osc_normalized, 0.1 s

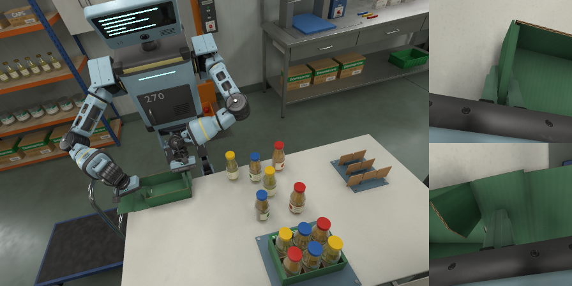R 461 -209 23, 0 24 -97, -1 -97 -24, 0. L 459 22 31, 52 0 -86, 0 -100 0, 9. Base. Camera 1143 143 878, -73 4 -68, 19 97 -15

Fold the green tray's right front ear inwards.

[-0.112, -0.079, 0.002, -0.026, 0.006, 0.001, 0.99, 0.000, 0.000, 0.000, 0.000, 0.000, 0.000, 0.99, 0.000, 0.000, 0.000]
